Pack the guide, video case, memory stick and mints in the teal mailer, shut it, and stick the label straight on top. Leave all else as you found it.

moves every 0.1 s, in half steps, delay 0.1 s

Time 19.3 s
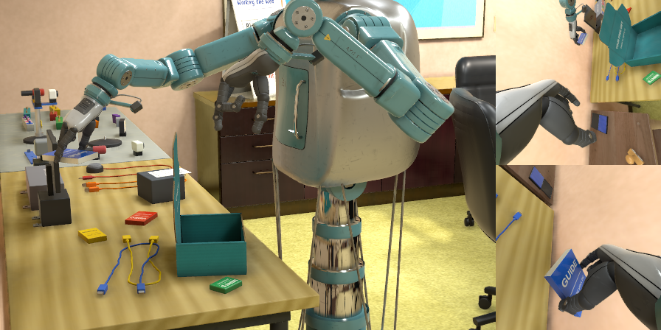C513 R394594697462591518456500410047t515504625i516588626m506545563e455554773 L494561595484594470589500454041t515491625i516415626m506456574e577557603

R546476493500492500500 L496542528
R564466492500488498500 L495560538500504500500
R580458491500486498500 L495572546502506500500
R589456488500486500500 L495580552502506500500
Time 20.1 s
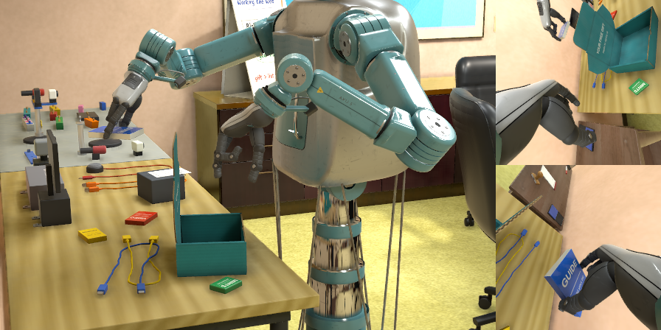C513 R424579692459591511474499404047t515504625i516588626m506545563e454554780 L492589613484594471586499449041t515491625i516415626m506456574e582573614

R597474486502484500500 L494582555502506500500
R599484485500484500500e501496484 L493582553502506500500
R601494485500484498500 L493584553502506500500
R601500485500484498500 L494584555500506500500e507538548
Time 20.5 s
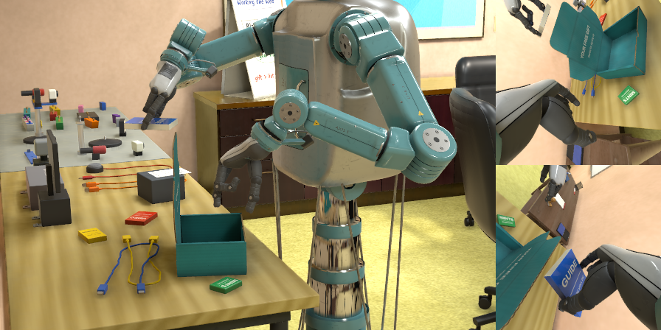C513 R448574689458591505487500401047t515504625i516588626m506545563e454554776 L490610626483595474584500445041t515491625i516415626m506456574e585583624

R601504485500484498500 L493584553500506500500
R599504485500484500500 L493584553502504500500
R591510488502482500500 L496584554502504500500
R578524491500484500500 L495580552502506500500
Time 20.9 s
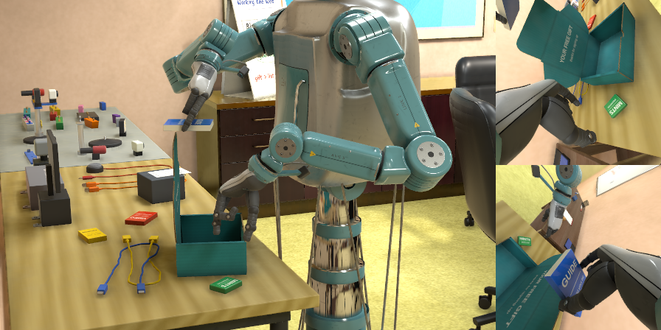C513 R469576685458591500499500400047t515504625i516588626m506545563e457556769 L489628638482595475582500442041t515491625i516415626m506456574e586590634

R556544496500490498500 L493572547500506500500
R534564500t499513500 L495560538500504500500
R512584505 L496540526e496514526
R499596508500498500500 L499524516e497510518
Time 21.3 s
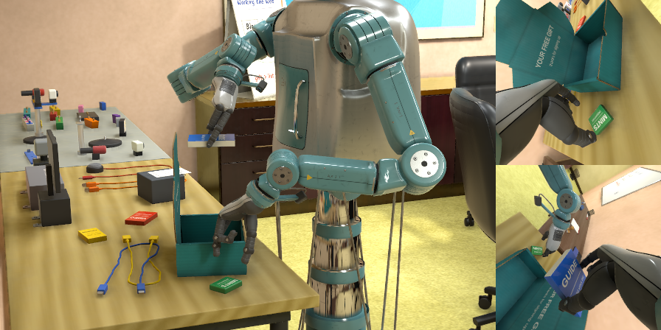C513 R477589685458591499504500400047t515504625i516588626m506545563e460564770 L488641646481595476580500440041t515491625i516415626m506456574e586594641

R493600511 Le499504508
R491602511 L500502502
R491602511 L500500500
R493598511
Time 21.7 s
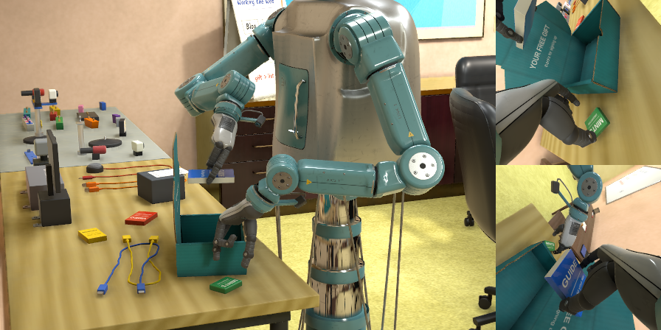C513 R476611687458591498505500400047t514504625i516588626m506545563e465574778 L488642647481595476580500440041t515491625i516415626m506456574e586594642

R493588509e518526525
R494572506
R496550506
R498530504
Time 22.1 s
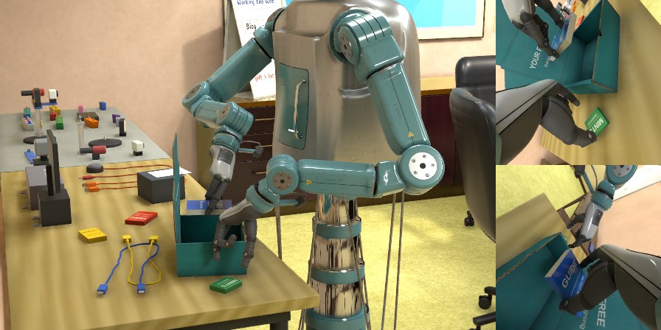C513 R475626689458591498505500400047t514504625i516588626m506545563e468578781 L488642647481595476580500440041t515491625i516415626m506456574e586594642

R498512502
hold
hold
R498510500t501513500 L498508496500502498500t500499500i500501500
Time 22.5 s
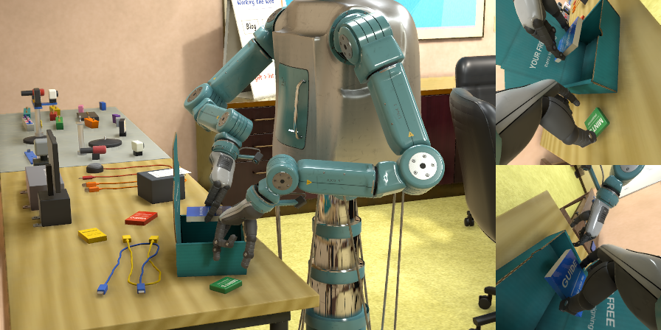C513 R474629689458591498505500400047t514504625i516588626m506545563e469580783 L488642647481595476580500440041t515491625i516415626m506456574e586594642

R496524502 L495518492t500498500i500502500
R496546502 L493530488t500493500i500507500m500500498
R496564502500502502500 L491538487502500500500t500499500i500501500m500501500
R498574502 L491540489t500494500i500506500m500500499
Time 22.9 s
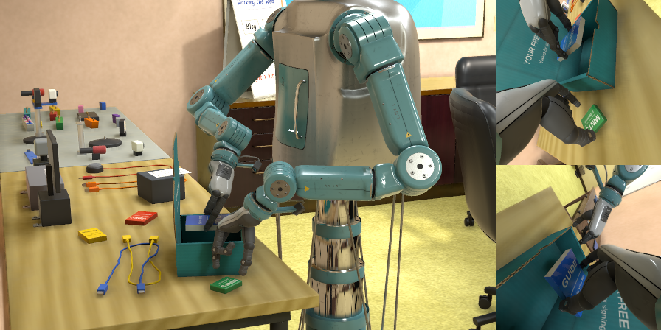C513 R473638690458591499504500400047t515504625i516588626m506545563e472583783 L487648645482596476579500439034t515487625i516419626m506457573e583595641

R500574500500500500500 L493536490t500499500i500502500m500500501
R500562500e518514495 L496526494t500497500i500505500
R500546500e512510495 L498516496t500497500i500505500
R500528500e508508497 Lt500496500
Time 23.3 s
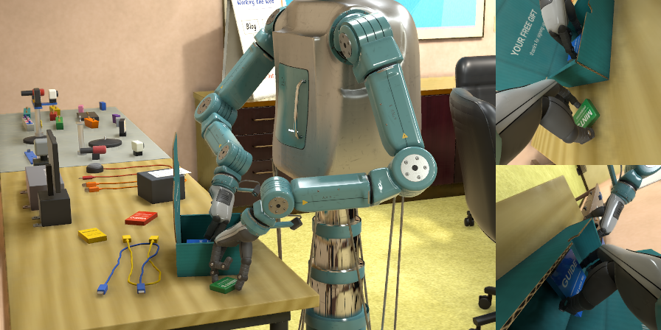C513 R473651690458591499504500400047t515504625i516588626m506545563e476587782 L485654644482596477579500439029t515485625i516424626m506457574e582595641

R500516500t501509500i500491500e506504500 Lt500496500i500505500
R500504500t500503500i500497500e502500500 Lt500495500i499505500
Rt500499500i500501500 Lt500497499i500504499
R500496500t500499500i500501500 Lt501492498i501508498m500500498
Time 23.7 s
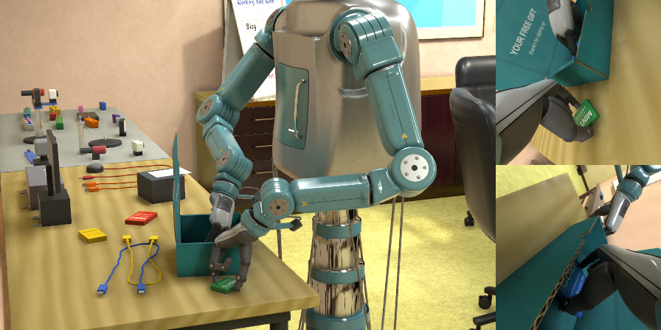C513 R473653690458591498504500400049t515503625i515589625m506545563e477587782 L485654644482596477579500439027t515483625i515426626m506457574e582595641

Rt500498500i500502500 Lt501487498i502513497m500500497
Rt500498500i500502500 Lt501487498m500500497
R500498500t499496500i500504500 Lt501487498i501513498m500500497
Rt500497500i500505500m500499503 Lm500500497
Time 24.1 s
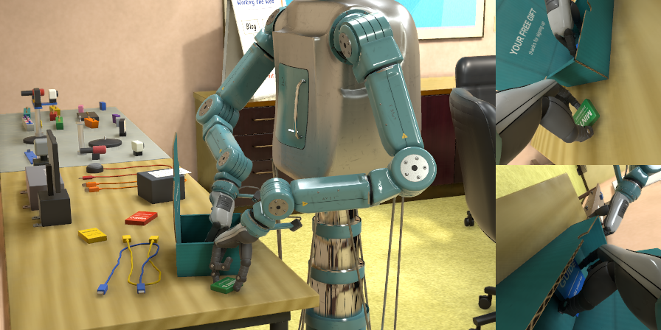C513 R473653690458591498504500400053t515500625i515591626m506545563e477587782 L485654643482596477579500439025t515482624i515427625m506457571e582595641

Rt500499500m500499506 Lm500500497
R500498500m500500506 Lm500500497
R500490500m500500506 L500496500t500491499i501509499m500500497
R500478500m500500506 L500488500t500495499i501506499m500500497
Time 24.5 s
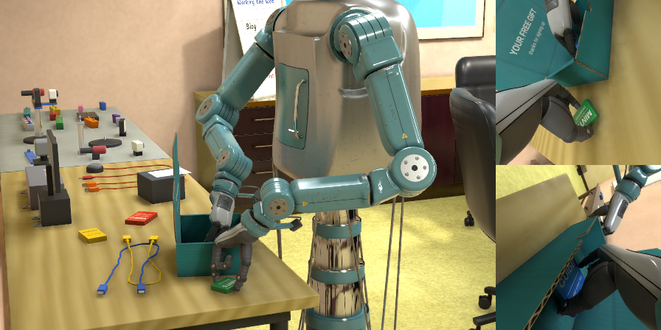C513 R473652690458591498504500400056t515499625i515595626m506544569e477587782 L486654644482596477579500439025t515482624i515427625m506456567e582595641

R500456502 L498474500
R500438502t501499500 L498464500m500499499e504498498
R500428506 L500458500t500493499e504498496
R499426512500502500500t500502500i500498500 L502458500t500491499i500507499m500499499e503496492
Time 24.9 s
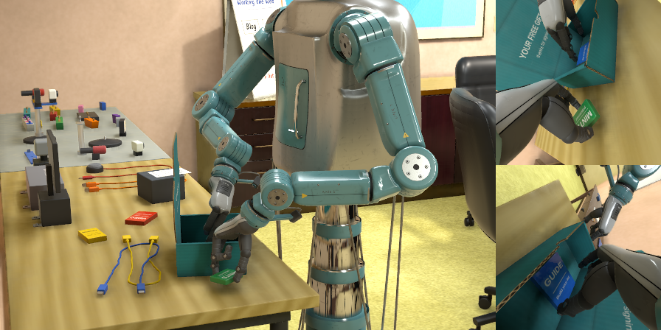C513 R473640690458591498504500400056t515498625i515595626m506544574e473584784 L485647644482596477579500439027t515483624i516427625m506456565e582595640

R498436524494514496500t500502500 L500468498t501490499i501509499e501496492
R496452536489526491500t500506501i500494501m500500499 L500478500t501488499i501510498m500500499
R495470552487530489500t500502500i500498500m500500501 Lt501488499i501512498m500500499
R494482565485532489500t500503500i500496500m499500500e517508569 Lt501492499i501508498
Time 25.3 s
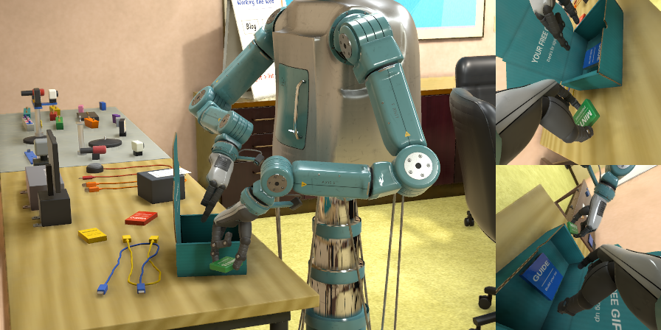C513 R473629696462592498491495401051t515502625i515591626m506544573e471583789 L485642643482596477579500439026t515482624i515427625m506455564e583594639

R493492573485532489500t500498499i500501499m500500501e521506577 Lt500494499i500506499
R491498577485532489500t500501500i500498500e527502580 Lm500500501
R493500579487532491500t500499500i500502500
R493500579487532491500 Lt500492499i501507499
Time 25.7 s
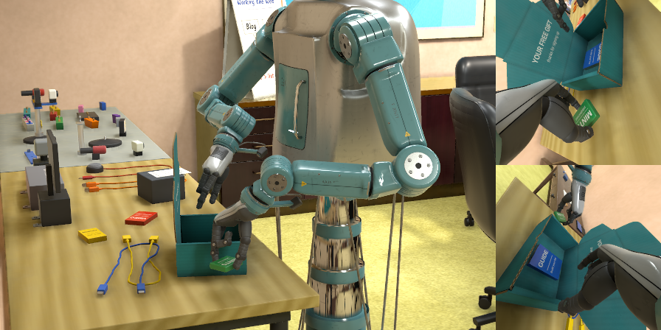C513 R472628714469595496464485408049t515502625i515590626m506544574e478584810 L485642643482596477579500439027t515482624i515427625m506455564e583594639

R493502579485532489500 Lt500494499i501506499
R491502579485532489500
R491500579487532489500 Lt500493499i501507499
R491500577487530489500e531466570 Lt500492499i501508499
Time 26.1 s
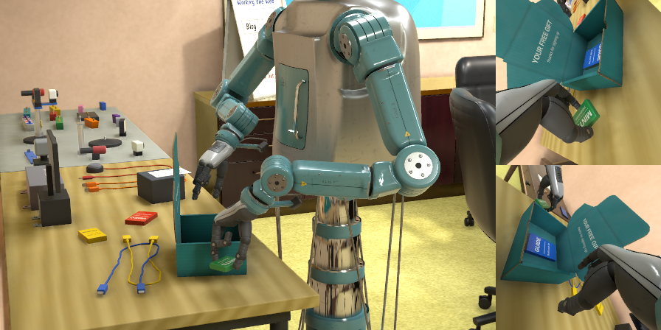C513 R471628731476597492442480421051t516502625i515591626m506544574e487580827 L485642644482596477579500439027t515482624i515427625m506455564e583594639

R485504571485530491500e526464562 Lt501490499i501509499m500500499
R478508566485532491500e524466553 Lt501489498i501511498
R468510556487532489500 Lt501488498i501512497
R459512547487532489500 L500498500t501492499i501508498m500500499
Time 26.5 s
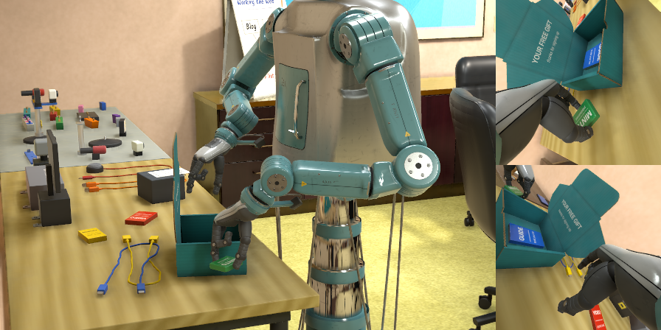C513 R466629745482597487424477439051t516502625i515591626m506544574e492573839 L485642644482596477579500439026t515482624i515427625m506455563e583594639

R453516541485532489500 Lt501494499i501505499
R450518539485532489500 Li501506499m500500501
R448518537485532489500 Lt500492499i501508499m500500501
R448518537487532491500 Lt500490499i501509499
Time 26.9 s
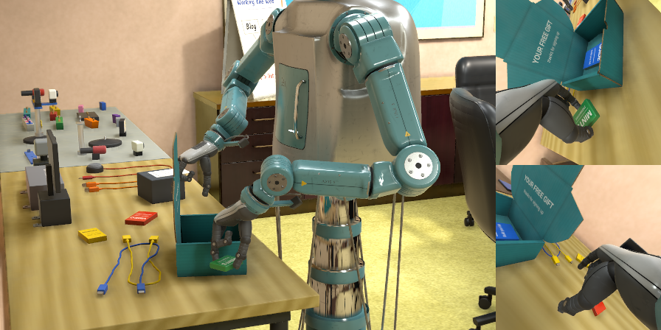C513 R456633754486597480410479462051t516502625i515591626m506544574e493569842 L485642644482596477579500439026t515482624i515427625m506455564e583594639

R450516537487532491500 Lt500489499i501511499m500500499
R450516537485532489500 Lt501488499i501512498
R450518537485532489500 Lt501487498i501514497
R450516537487530489500 Lt501491499i501509498
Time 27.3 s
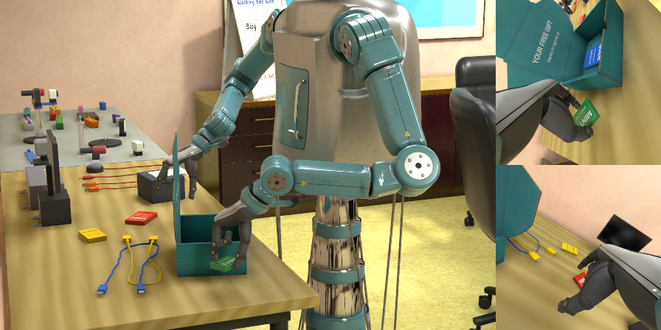C513 R445636761488595473402484486051t516502625i515591626m506544574e494568844 L485642644482596477579500439026t515482624i515427625m506455563e583594639

R450516537487530489500 Lt501494499i501506499
R450516537485532491500e494496498 Lm500500501
R450518537485532491500 Lt500494499m500500502
R452516537487530489500 Li500506499
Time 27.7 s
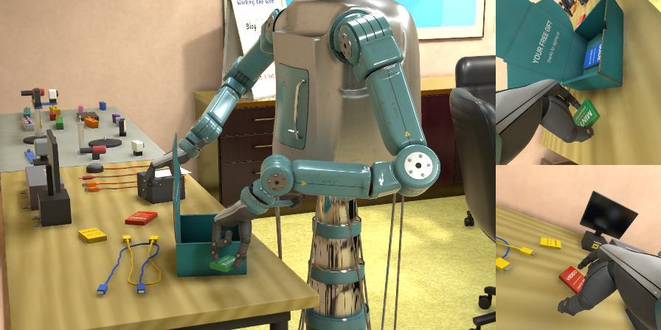C513 R436639768488593466401490508051t516502625i515591626m506544574e494567844 L485642644482596477579500439026t515482624i516427625m506455563e583594639

R458516533487528491500 Lt500493499
R462512527489524493500 Lt501492499i501508499
R473510520494518494500 Lt501490499i501509499m500500499
R483504513496512496500 Lt501492499i501508499
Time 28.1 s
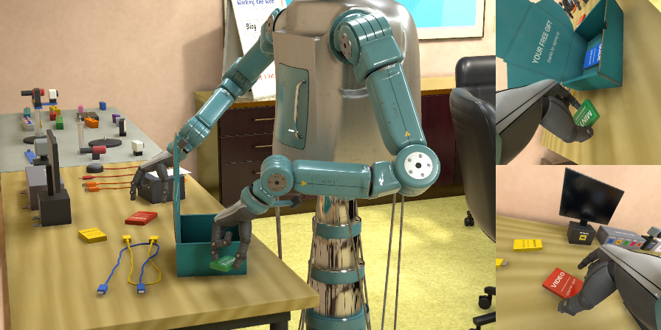C513 R427643775487591460404499528051t516502625i515591626m506544574e492568843 L485642644482596477579500439026t515482624i515427626m506455565e583594639

R492502507 Lt500494499i500506499
hold
Lm500500501
hold
R500502498t500501500i500498500
R498508496i500499500
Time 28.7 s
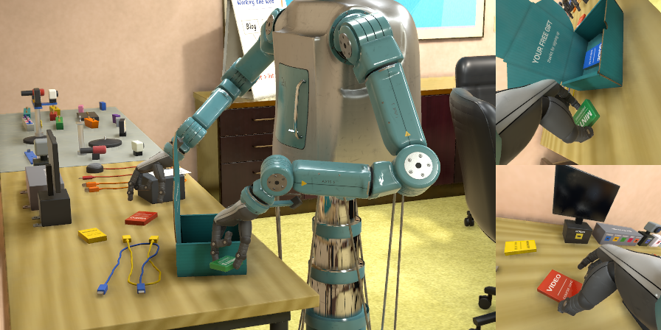C513 R425643776487591460405500531051t516502625i515591626m506544574e492568842 L485642644482596477579500439027t515483624i515427626m506455565e583594639

R497516492t500506500i500494500m500500498
R495528488t500499500i500501500m499500500
R493538484500498500500t500504500i500495500m500500499
R493538482t500499500i500501500m500500501
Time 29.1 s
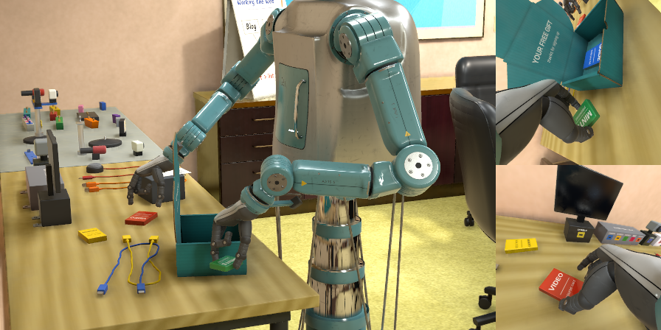C513 R425648774487591460405500530047t516504625i515589626m506544574e492573839 L485642644482596477579500439027t515483624i515427626m506455565e583594639

R493532484t500501500i500499500
R497524490t500503500i500496500
R500516494i500496500
Ri500496500
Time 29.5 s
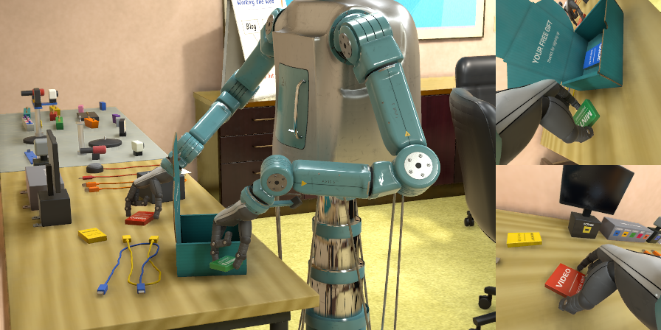C513 R424654771488591460404500530043t516506625i515585626m506544574e492577835 L485642644482596477579500439027t515483624i515427626m506455565e583594639

Rt500503500i500496500
hold
Ri500496500
Rt499503500i499495500
